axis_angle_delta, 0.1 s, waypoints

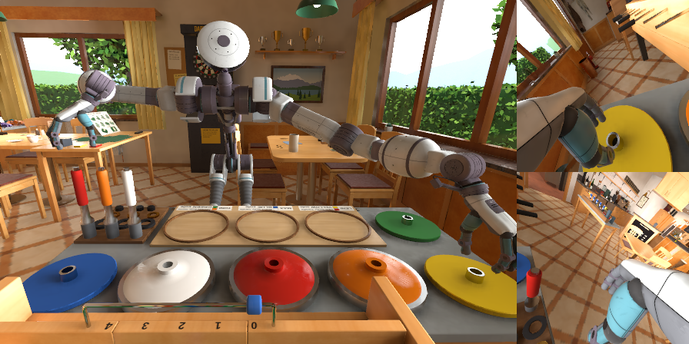R 490 -543 325, 0 0 -100, 58 -82 0, 84, tips 21 6 153, 30 110 154, 6 110 154. L 883 771 93, -1 0 -100, -94 -33 1, 55, tips 21 -20 153, 30 -96 155, 6 -96 154. Base. Camera 1447 151 505, -96 2 -29, 1 100 1

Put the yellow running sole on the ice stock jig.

right gripper: 8.3; thumb: 0.0 0.0 0.1; index: 0.0 0.0 0.0; middle: 0.0 0.0 0.0
left position: 0.0 -0.2 -3.9; rotation: 0.21 -0.02 -0.98 0.3; thumb: 0.0 0.0 0.0; index: 0.0 0.0 0.0; middle: 0.0 0.0 0.0
base: 0.0 0.0 0.0
